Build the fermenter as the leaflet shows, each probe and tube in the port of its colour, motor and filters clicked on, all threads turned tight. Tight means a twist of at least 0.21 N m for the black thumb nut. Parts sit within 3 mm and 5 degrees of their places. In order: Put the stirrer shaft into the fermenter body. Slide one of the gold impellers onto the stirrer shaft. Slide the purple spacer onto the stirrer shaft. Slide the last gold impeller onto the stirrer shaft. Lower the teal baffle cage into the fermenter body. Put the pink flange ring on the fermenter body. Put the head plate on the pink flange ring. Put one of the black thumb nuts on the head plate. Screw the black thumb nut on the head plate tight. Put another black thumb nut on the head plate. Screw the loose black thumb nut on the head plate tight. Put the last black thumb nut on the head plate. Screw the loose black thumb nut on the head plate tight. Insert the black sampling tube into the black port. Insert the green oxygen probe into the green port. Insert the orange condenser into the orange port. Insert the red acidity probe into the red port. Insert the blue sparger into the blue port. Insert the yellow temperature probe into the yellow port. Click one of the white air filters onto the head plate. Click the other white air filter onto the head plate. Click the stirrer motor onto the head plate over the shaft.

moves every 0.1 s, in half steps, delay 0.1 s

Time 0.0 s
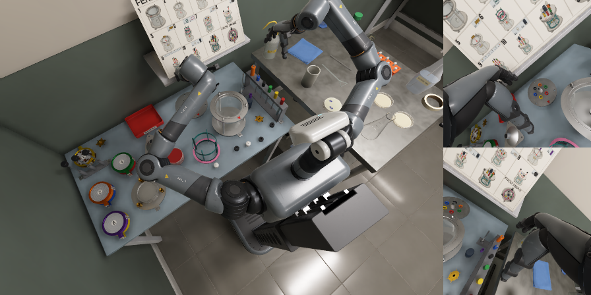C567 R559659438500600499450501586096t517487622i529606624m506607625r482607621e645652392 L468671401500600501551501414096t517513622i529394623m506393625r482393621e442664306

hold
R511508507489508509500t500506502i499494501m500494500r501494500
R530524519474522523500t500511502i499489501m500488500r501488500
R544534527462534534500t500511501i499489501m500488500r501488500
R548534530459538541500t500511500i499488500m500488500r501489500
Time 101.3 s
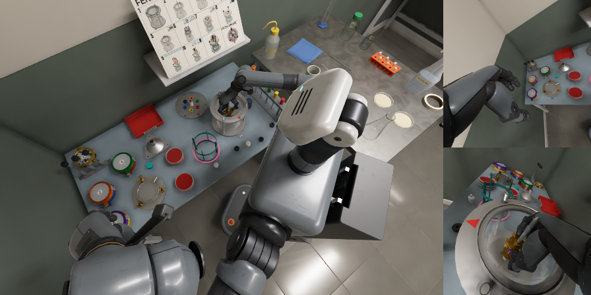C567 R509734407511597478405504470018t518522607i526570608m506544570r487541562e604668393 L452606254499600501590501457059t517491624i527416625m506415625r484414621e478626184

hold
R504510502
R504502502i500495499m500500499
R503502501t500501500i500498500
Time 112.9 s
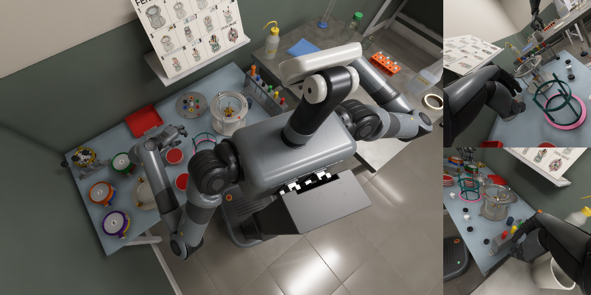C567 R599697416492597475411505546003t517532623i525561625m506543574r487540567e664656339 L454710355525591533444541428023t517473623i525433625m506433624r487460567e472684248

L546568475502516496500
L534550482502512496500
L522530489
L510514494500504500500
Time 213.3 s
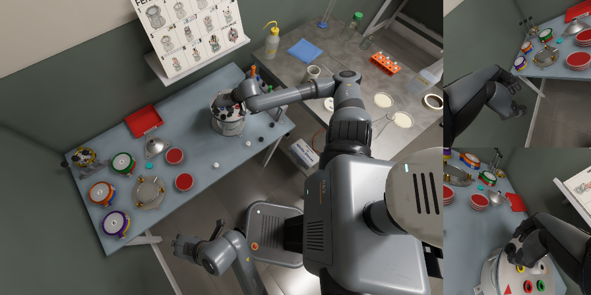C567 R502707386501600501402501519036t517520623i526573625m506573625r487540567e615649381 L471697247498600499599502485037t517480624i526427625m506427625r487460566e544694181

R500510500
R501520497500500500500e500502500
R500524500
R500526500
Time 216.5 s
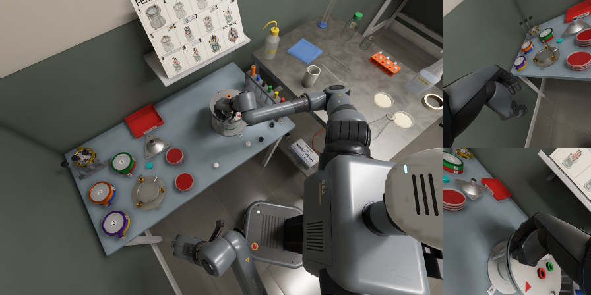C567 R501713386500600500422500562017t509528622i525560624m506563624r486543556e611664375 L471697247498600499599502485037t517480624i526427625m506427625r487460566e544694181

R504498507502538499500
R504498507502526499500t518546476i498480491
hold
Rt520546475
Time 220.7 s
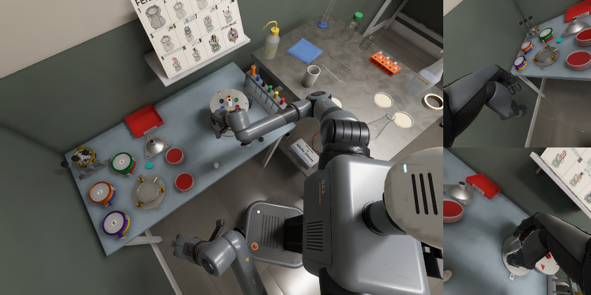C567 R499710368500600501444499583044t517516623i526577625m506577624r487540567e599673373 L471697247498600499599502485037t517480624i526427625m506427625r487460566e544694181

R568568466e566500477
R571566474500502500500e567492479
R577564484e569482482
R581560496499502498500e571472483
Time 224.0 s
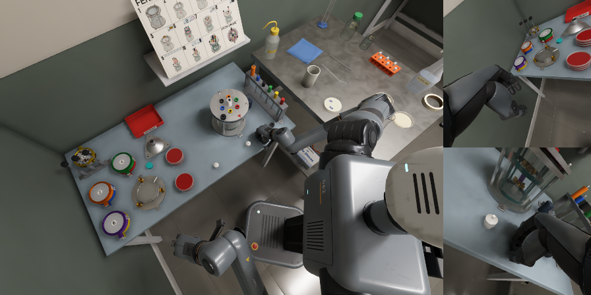C567 R554757376500600500450500586027t517524623i525567625m506569624r487540567e641658359 L471697247498600499599502485037t517480624i526427625m506427625r487460566e544694181

Rt500499500i500499499m500495500
Ri500500499m500495500
Rt501502500i500497499m500501500
Rt501511498i499493499m500499499r500500499
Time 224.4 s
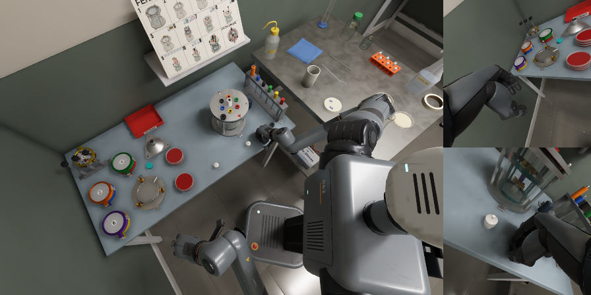C567 R554757376500600500450500586023t516523624i525563625m506563625r487540567e641658359 L471697247498600499599502485037t517480624i526427625m506427625r487460566e544694181

Rt501517496i499490498m500496498r500500497
Rt501516496m500494498
Rr500500497
Ri499490497r500500497
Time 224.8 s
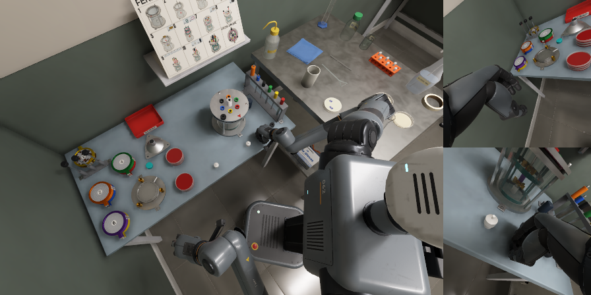C567 R554757376500600500449500586020t516526623i525562625m506563624r487540564e641658359 L471697247498600499599502485037t517480624i526427625m506427625r487460566e544694181

Rt502515496m500494497r500500497
Rr500500497
R500496500t502516496r500500497
R496482498t502517496i499490497m500494498
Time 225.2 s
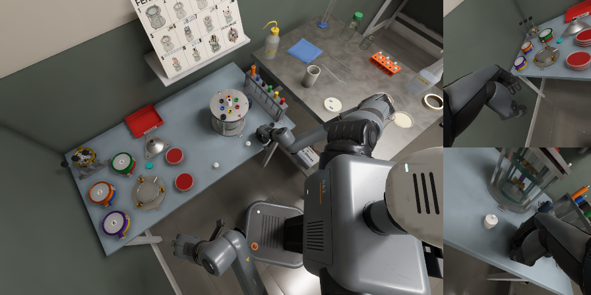C567 R554757376500600500449500586020t516526623i525562625m506563624r487540561e641658359 L471697247498600499599502485037t517480624i526427625m506427625r487460566e544694181

R490466494500498500500r500501498
R470452485500496500500i499489497r500501498
R449444477500494500500e480490528
R431440474500492500500m500493497r500501499e465500535
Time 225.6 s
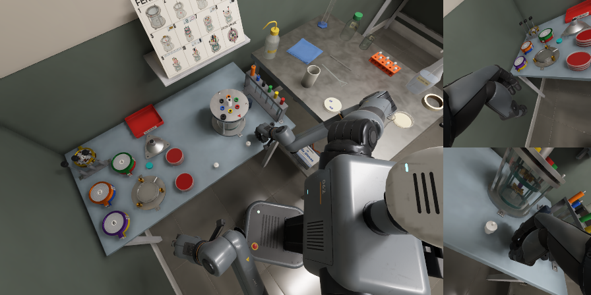C567 R551750374500600500448500586020t516527623i525562625m506563624r487541558e641656360 L472696247498600499599502485037t517480624i526427625m506427625r487460566e544694181

R421438473500492500500t502518495r500501499e457512533
R414438472500492500500i499488496e448522533
R414442472500492500500m500493497r500501499e440528531
R414444472500492500500t502519495e433532528
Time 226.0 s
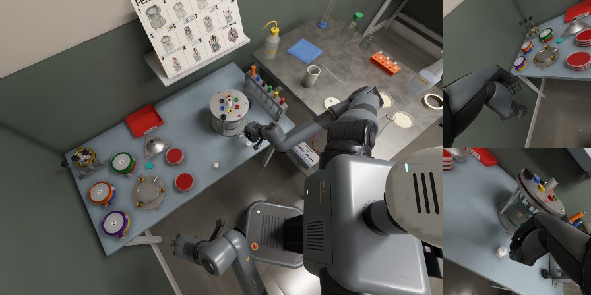C567 R534737369500600500443500582020t516526623i525562625m506563624r487542557e631658368 L471697247498600499599502485037t517480624i526427625m506427625r487460566e544694181

R413444471500492500500t503520494m500492497e427534525
R412444469500492500500i499487495
R414442470500492500500
R416442469500492500500
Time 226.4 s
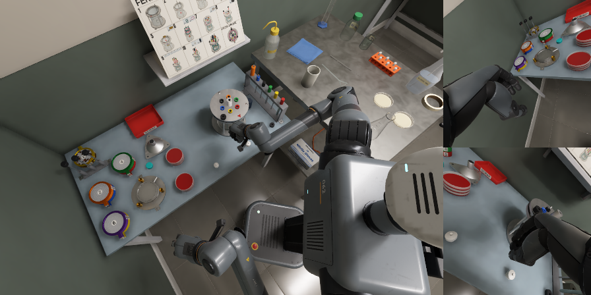C567 R515725362500600500439500579019t516526623i525562625m506563624r486543556e615665373 L471696247498600499599502485037t517480624i526427625m506427625r487460566e544694181

R417440466500492500500
R421436466498494501500
R423432464498494501500e404512504
R430428465500492500500
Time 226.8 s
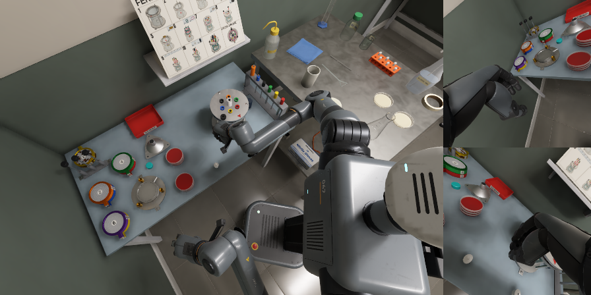C567 R499713356500600500435500576019t516526623i525561625m506563624r486543556e596672374 L471696247498600499599502485037t517480624i526427625m506427625r487460566e544694181

R438426467500492500500
R456436473500494500500
R470450481500496500500
R485472490
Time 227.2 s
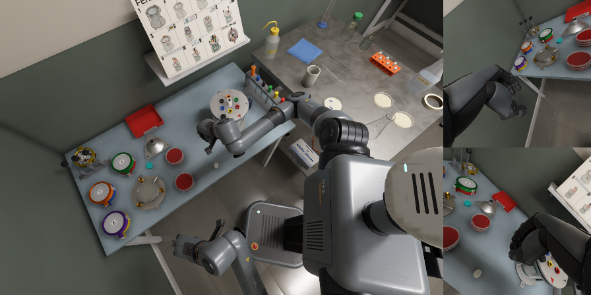C567 R483696348500600500430500572019t516526623i525561625m506563624r486543556e577673374 L471697247498600499599502485037t517480624i526427625m506427625r487460566e544694181

hold
hold
hold
B500500499
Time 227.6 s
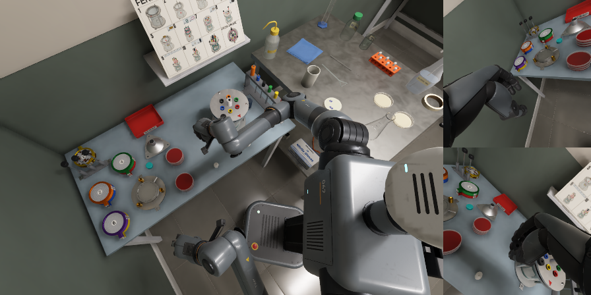C567 R481693347500600500430500571019t516526623i525561625m506563624r486543556e573672373 L471697247498600499599502485037t517480624i526427625m506427625r487460566e544694181

B502500492
B507500479
L499500503 B511500463
R499502505 B515499450
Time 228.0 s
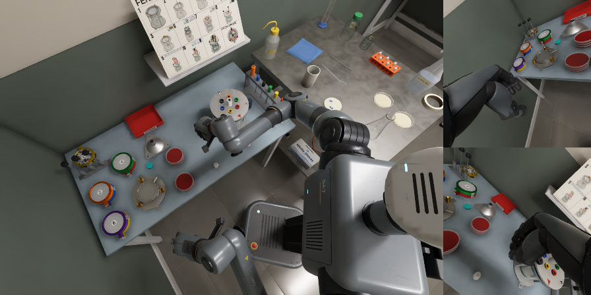C567 R482693348500600500431500572019t516526623i525561625m506563624r486543556e575672374 L471696249498600499599502484037t517480624i526427625m506427625r487460566e541694182

L497502507 B518499440
B521499434
B522499431
R502500499 B522498428
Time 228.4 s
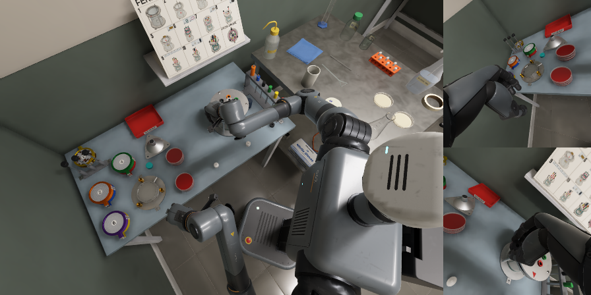C567 R491693368500600500443500582019t516526623i525561625m506563624r486543556e589672378 L464697271498600500595502468037t517480624i526427625m506427625r487460566e521694195

B521498430
B520499436
B518499446
B514499457
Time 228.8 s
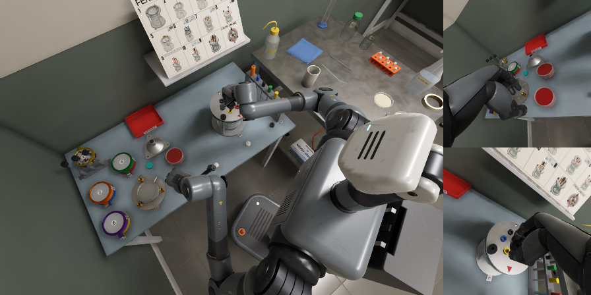C567 R510693392500600500465500594019t516526623i525561625m506563624r486543556e605672379 L460697305498600500584502446037t517480624i526427625m506427625r487460566e500694215

B510499469
R500498496 L501498495 B505500484
R498498497 L501498495
hold
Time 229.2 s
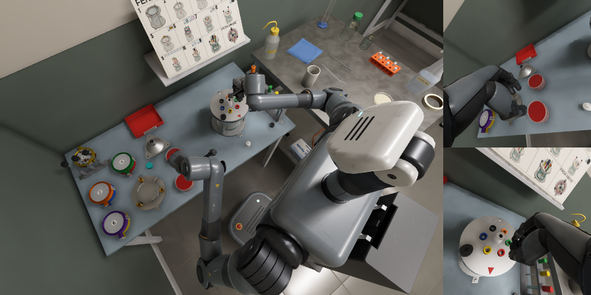C567 R519693401500600500474500597019t516526623i525561625m506563624r486543556e613672378 L461697319498600500579501438037t517480624i526427625m506427625r487460566e492694226

hold
hold
R500500500
L500500500
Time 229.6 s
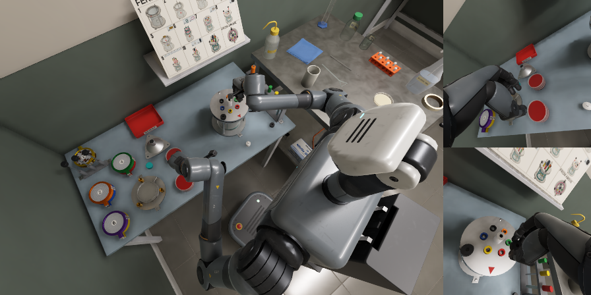C567 R519693401500600500474500597019t516526623i525561625m506563624r486543556e612672379 L461697318498600500579502438037t517480624i526427625m506427625r487460566e492694225

hold
hold
R498504524500488500500m500493498
R494512548500474500500
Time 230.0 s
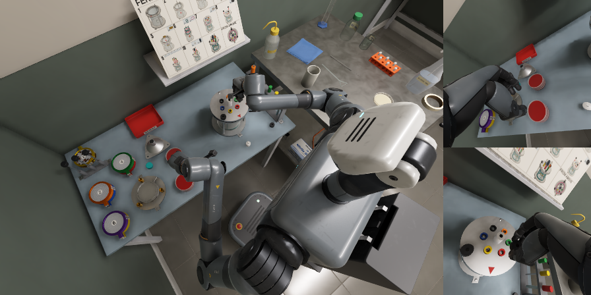C567 R519693401500600500474500597019t516526623i525561625m506563624r486543556e612673379 L461697319498600500579502438037t517480624i526427625m506427625r487460566e492694225

R477514558500466500500
R456512559500464500500
R441512556501462502500
R433518552501462502500
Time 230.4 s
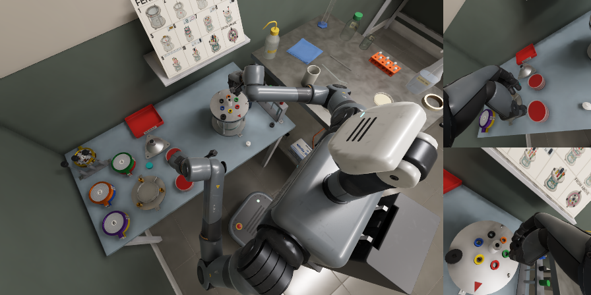C567 R514696412501600500453501588019t516527623i525562625m506563625r486543556e613669381 L462696319498600500579502438037t517480624i526427625m506427625r487460566e492694225

R433526547501462502500
R439532541501464502500
R458542527501472502500
R479544515501480502500
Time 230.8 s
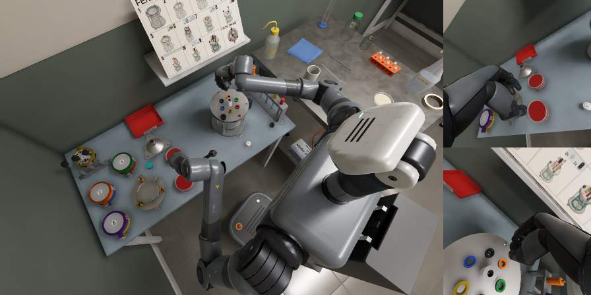C567 R500701423501600500430501571019t516527623i525562625m506563625r486543556e604667384 L461697319498600500579502438037t517480624i526427625m506427625r487460566e492694225

R491528505501488502500
R497508499
hold
hold
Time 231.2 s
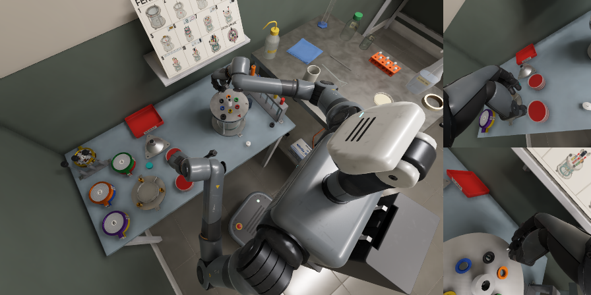C567 R497708425500600500423500564019t516527623i525562625m506563625r486543556e602668384 L461697319498600500579502438037t517480624i526427625m506427625r487460566e492694225

hold
hold
hold
R497510499
R493520500
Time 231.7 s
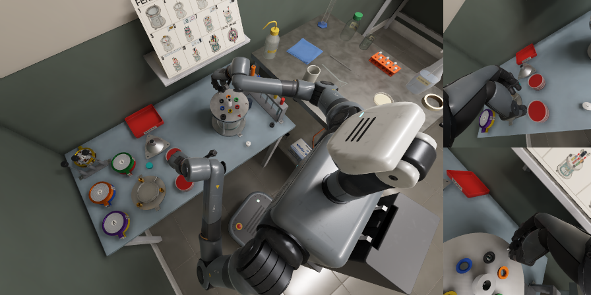C567 R497708425500600500423500564019t516527623i525562625m506563625r486543556e602668384 L461697319498600500579502438037t517480624i526427625m506427625r487460566e492694225

R496524500
R498522501500504500500
R498514501498522501500
R499506503498542501500t502519495i499486495e479516492
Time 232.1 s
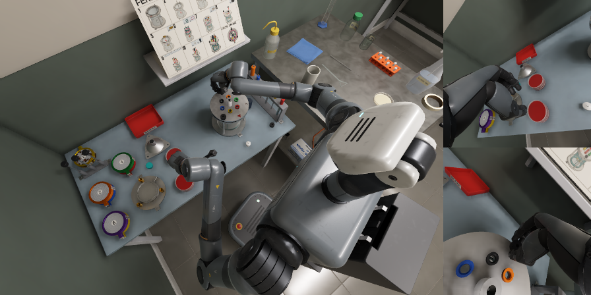C567 R496712425500600500425500567019t516527623i525562625m506563625r486543556e601670383 L461697319498600500579502438037t517480624i526427625m506427625r487460566e492694225

R501504502500552500500
R503504501499554498500
R503506501499556498500
R503506498500556500500
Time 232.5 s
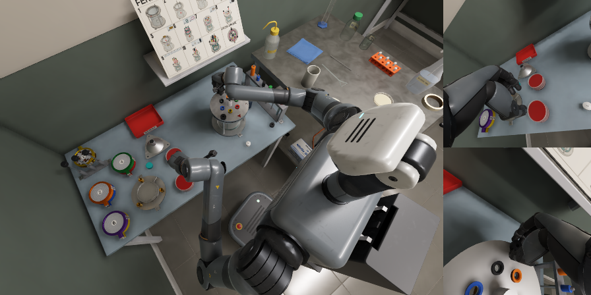C567 R496712425499600500456500590019t516527623i525562625m506563625r486543556e596674380 L461697318498600500579502438037t517480624i526427625m506427625r487460566e492694225

R503504498500554500500
R501506497499554498500
R499506498499554498500e446504488
R500506500499554498500
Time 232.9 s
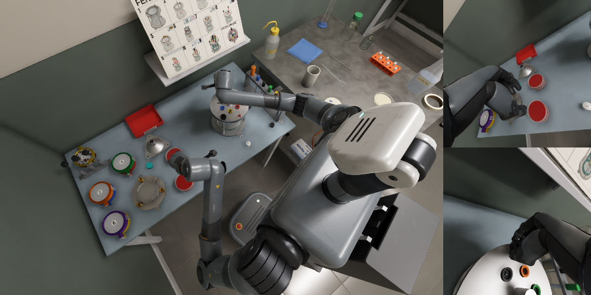C567 R496712425499600500495500600019t515527623i525562625m506563625r486543556e586677377 L461697319498600500579502438037t517480624i526427625m506427625r487460566e492694225

R502506499499554498500
R502504499499552498500
R502500499499532498500
R502496499
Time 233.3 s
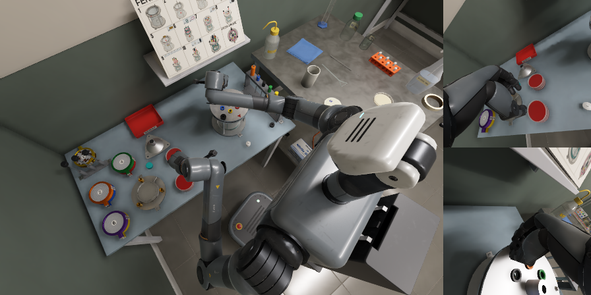C567 R496712426500600500532500595019t515527623i525562625m506563625r486543556e574677374 L461697319498600500579502438037t517480624i526427625m506427625r487460566e492694225

R501490497500502500500
R501486497t504519495i499486495
hold
R502486499
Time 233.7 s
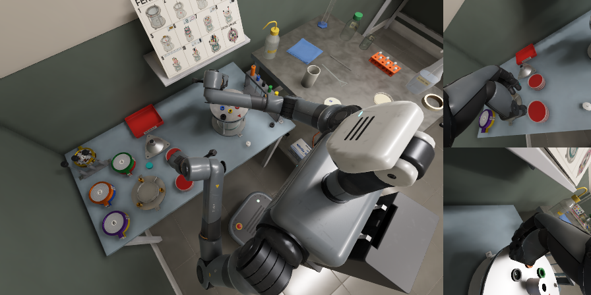C567 R496712426500600500534500594019t516527624i525562625m506563625r486543556e573677374 L461697319498600500579501438037t517480624i526427625m506427625r487460566e492694225

hold
hold
R502494499t503515496i499489496m500494497
R502500499t501505499i500496499m500498499
R501500497t500499500i500501500m500501500
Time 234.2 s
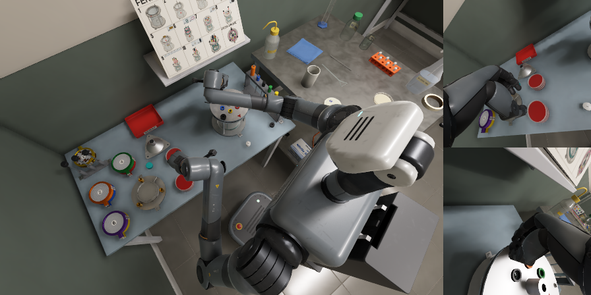C567 R496712426500600500534500594019t516526624i525562625m506563625r486543556e573677374 L461697319498600500579501438037t517480624i526427625m506427625r487460566e492694225

R501500497500494500500t500499500i500502500m500502500
R502500496500456500500t500498500i500502500m500502500e550500517
R504502495500414500500t500498500i500502500m500502500
R507502496499396498500t500495500i501507500m500506500r500499502
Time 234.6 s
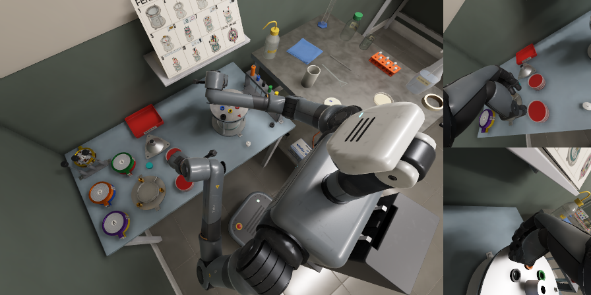C567 R496712425500600500520500598024t516524624i525564625m506565625r486543556e577677375 L461697319498600500579502438037t517480624i526427625m506427625r487460566e492694225

R503500498500394500500t500495500i501511499m500509500r500499505
R499500498500394500500t501497500i501510499m500507500r500498508e584466527
R498500501500400500500i500504500m500503500r500498506
R499500514498438501500i500499500r500499505
